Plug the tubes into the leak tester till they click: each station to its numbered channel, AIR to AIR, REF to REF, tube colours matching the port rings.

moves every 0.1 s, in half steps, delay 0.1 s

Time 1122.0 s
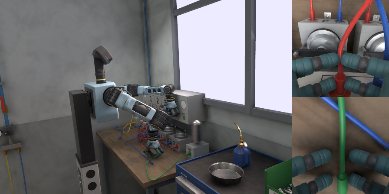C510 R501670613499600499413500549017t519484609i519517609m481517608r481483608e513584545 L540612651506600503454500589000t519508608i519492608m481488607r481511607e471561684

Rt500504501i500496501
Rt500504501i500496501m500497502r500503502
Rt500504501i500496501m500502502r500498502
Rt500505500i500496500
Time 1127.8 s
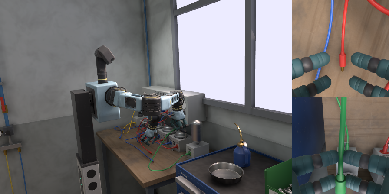C510 R542613579505600502455500589001t519492607i519509607m481512606r481488606e499555513 L493649626476594524574501567024t519520609i519480609m481480609r481520609e467579676

hold
L494522508495500496500
L492546516492500489500
L490566522488498488500
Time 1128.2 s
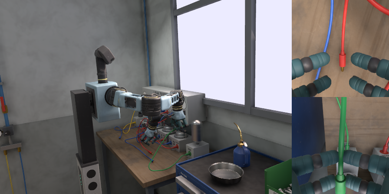C510 R542613579505600502455500589001t519492607i519509607m481512606r481488606e499555513 L493650626477594524574501567024t519520609i519480609m481480609r481520609e467579676

L489572523489498486500
L488568521
L489558517495500493500
L490546511
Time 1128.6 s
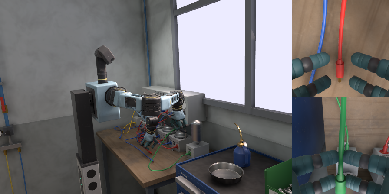C510 R542613579505600502455500589001t519492607i519509607m481512606r481488606e499555513 L492660629482597519573500568024t519520609i519480609m481480609r481520609e464583682

L492534507
hold
hold
L496504503
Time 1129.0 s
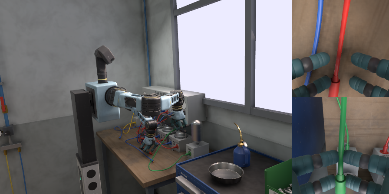C510 R542613579505600502455500589001t519492607i519509607m481512606r481488606e499555513 L491667631484597518573500568024t519520609i519480609m481480609r481520609e462586682

Lt500495500i500505500m500505500r500495500
L497500501
Lt500495500i500505500m500505500r500495500
Lt500495500i500505500m500505500r500495500
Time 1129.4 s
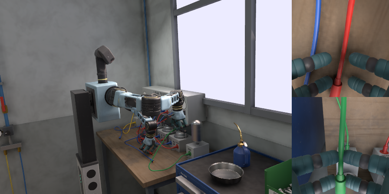C510 R542613579505600502455500589001t519492607i519509607m481512606r481488606e499555513 L491667631484597518573500568017t519516609i519483609m481483609r481517609e462586682

Lt500495500i500505500m500505500r500495500
Lt500495500i500505500m500505500r500495500
Lt500495500i500505500m500505500r500495500
Lt500495500i500505500m500505500r500495500
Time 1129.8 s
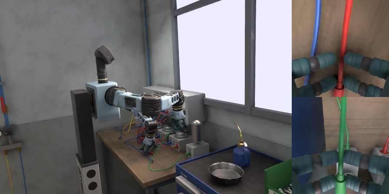C510 R542613579505600502455500589001t519492607i519509607m481512606r481488606e499555513 L491667631484597518573500568006t519511609i519488609m481488609r481511609e462586682

Lt500495500i500505500m500499500r500501500
Lt500495500i500505500m500499499r500501499
Lt500495500i500505500
Lt500494499i500506499
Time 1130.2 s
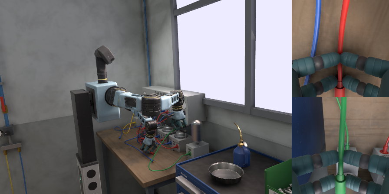C510 R542613579505600502455500589001t519492607i519509607m481512606r481488606e499555513 L491667631484597518574500568000t519506610i519493610m481488610r481511610e462586682

hold
Lt500497497i500503497m500501499r500499499
Lt500490490i500514487m500513491r500488491
Lt500484483i500523475m500521480r500479481
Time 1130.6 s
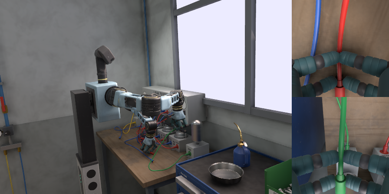C510 R542613579505600502455500589001t519492607i519509607m481512606r481488606e499555513 L491667631484597518573500568000t519505612i519492612m481488609r481511609e462586682

Lt500482480i500525470m500522477r500479478
Lt500484483i500523475m500519482r500482483
Lt500485485i500521478m500516485r500485486
Lt500487488i500519482m500514488r500487489
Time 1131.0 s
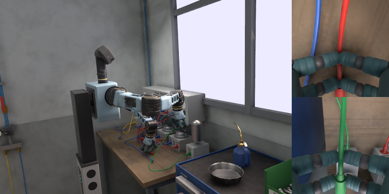C510 R542613579505600502455500589001t519492607i519509607m481512606r481488606e499555513 L491667631484597518573500568000t519504611i519493611m481492607r481507607e462586682

Lt500488490i500517485m500512490r500489491
Lt500490492i500515488m500509493r500492494
Lt500492493i500512491m500507495r500494496
Lt500493494i500510492m500505496r500496497
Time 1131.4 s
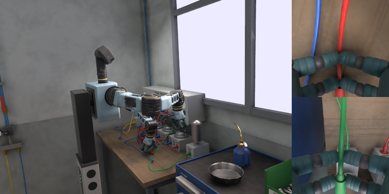C510 R542613579505600502455500589001t519492607i519509607m481512606r481488606e499555513 L491667631484597518573500568000t519505611i519492611m481492608r481507607e462586682

Lt500498496i500505495m500502498r500500499
L497498501t500508498i500495498m500495500r500506501
Lt500514498i500489498m500490500r500511501
Lt500513500i500488500m500489501r500511501
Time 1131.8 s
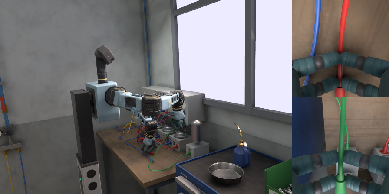C510 R542613579505600502455500589001t519492607i519509607m481512606r481488606e499555513 L491667631484597518573500568000t519506609i519493609m481490608r481509608e462586682

Lm500493501
hold
Lr500501500
Lt500501500
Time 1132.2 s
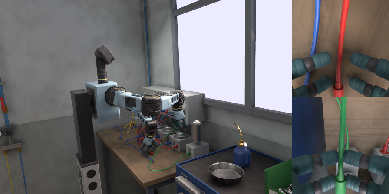C510 R542613579505600502455500589001t519492607i519509607m481512606r481488606e499555513 L491667631484597518573500568021t519519609i519481609m481481609r481520609e462586682

hold
hold
L502500496494500495500
L506502492487498489500
L511504487482498482500
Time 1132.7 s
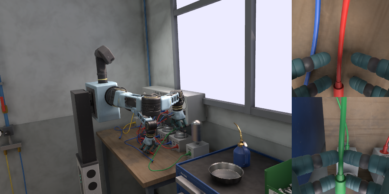C510 R542613579505600502455500589001t519492607i519509607m481512606r481488606e499555513 L491667630485598516573500568023t519520609i519481609m481481609r481520609e462586683

L513506486478498481500
L512506484478498481500
L511506486478498481500
L508504488485498486500
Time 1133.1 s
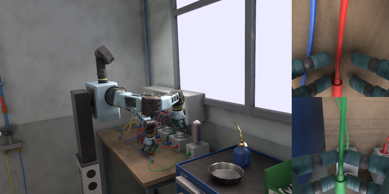C510 R542613579505600502455500589001t519492607i519509607m481512606r481488606e499555513 L493668628494600506573500569023t519520609i519481609m481481609r481520609e461587687

hold
hold
hold
hold
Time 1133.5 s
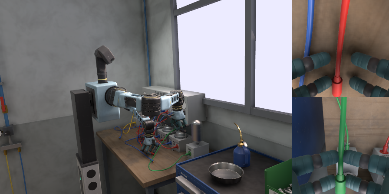C510 R542613579505600502455500589001t519492607i519509607m481512606r481488606e499555513 L495669626499600500572500569023t519520609i519481609m481481609r481520609e460588689

hold
hold
L498504499500502500500
L500508496501504498500
L500510491503506499500
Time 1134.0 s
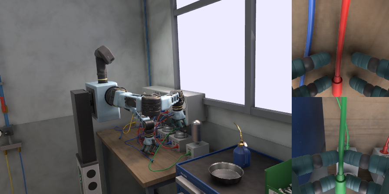C510 R542613579505600502455500589001t519492607i519509607m481512606r481488606e499555513 L495669626499600500572500569023t519520609i519481609m481481609r481520609e460588689

L499510488502506501500
hold
L498508495i500499500
L499508497500502500500t500495500i500505500m500504501r500496501
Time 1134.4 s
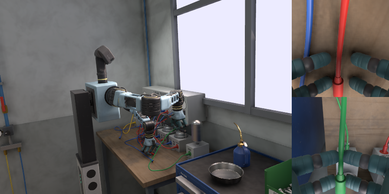C510 R542613579505600502455500589001t519492607i519509607m481512606r481488606e499555513 L495670625499600501574500567022t519520609i519481609m481482608r481519608e460588687

hold
Lm500504501r500496501
L497506501t500496501i500504501m500504501r500496501
Lt500496501i500504501m500504501r500496501
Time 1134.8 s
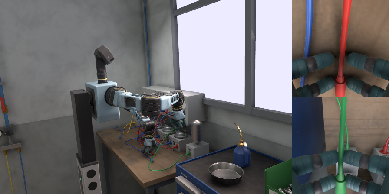C510 R542613579505600502455500589001t519492607i519509607m481512606r481488606e499555513 L495670624499600501575500566013t519515608i519486608m481485608r481516608e460588686

Lt500496501i500504501m500499501r500501501
Lt500496501i500504501m500498501
Lt500495501i500505501
hold
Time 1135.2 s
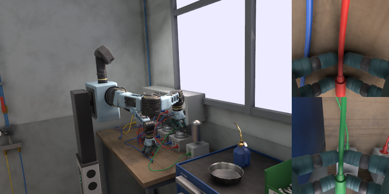C510 R542613579505600502455500589001t519492607i519509607m481512606r481488606e499555513 L495670624499600501575500566004t519510609i519490609m481486608r481514608e460588686

Lt500497498i500505497m500505498r500495498
Lt500490491i500516486m500516488r500484488
Lt500484484i500523475m500524477r500476477
Lt500482482i500524471m500524474r500476474
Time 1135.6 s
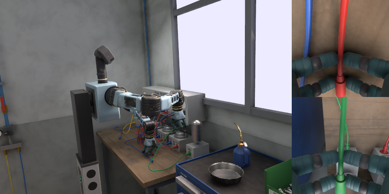C510 R542613579505600502455500589001t519492607i519509607m481512606r481488606e499555513 L495670624499600501575500566002t519509609i519491608m481487608r481513608e460588686

Lt500483483i500524473m500523475r500477475
Lt500483484m500523476r500477476
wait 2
L496466503
L496424503500498500500e516464521
